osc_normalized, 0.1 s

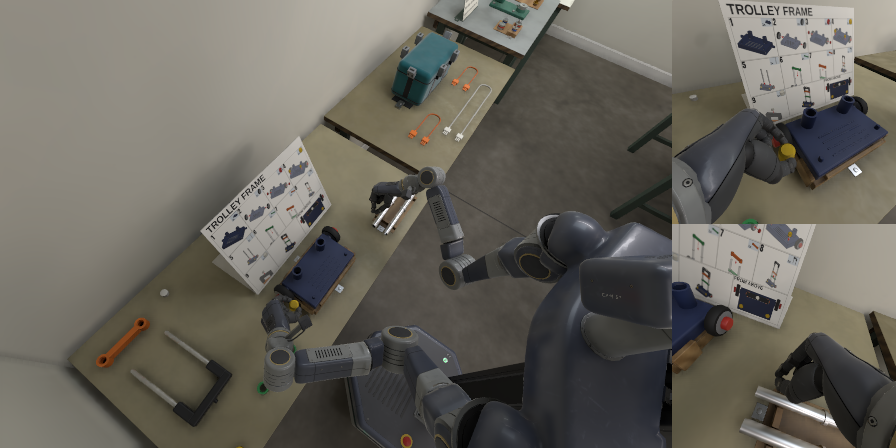R 502 -298 68, -3 36 -93, 100 -1 -3, 0, tips 14 38 123, 19 49 125, 7 44 68, -10 41 61, -22 40 55. L 512 143 97, -10 -62 -78, -99 15 0, 12, tips 15 -29 124, 15 -66 125, 7 -45 63, -10 -43 56, -22 -42 51. Base. Camera 345 329 1016, 21 -45 -87, -81 -57 10

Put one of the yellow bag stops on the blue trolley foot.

[0.000, 0.000, 0.000, 0.000, 0.000, 0.000, 1.00, 0.000, 0.000, 0.000, 0.000, 0.000, 0.000, 0.000, 0.000, 0.000, 0.000, 0.000, 0.000, 0.000, 0.000, 0.000, -0.047, -0.102, 0.017, 0.005, -0.002, 0.004, 1.00, 0.000, 0.000, 0.000, 0.000, 0.000, 0.000, 0.000, 0.000, 0.000, 0.000, 0.000, 0.000, 0.000, 0.000, 0.000, 0.000, 0.000, 0.000]
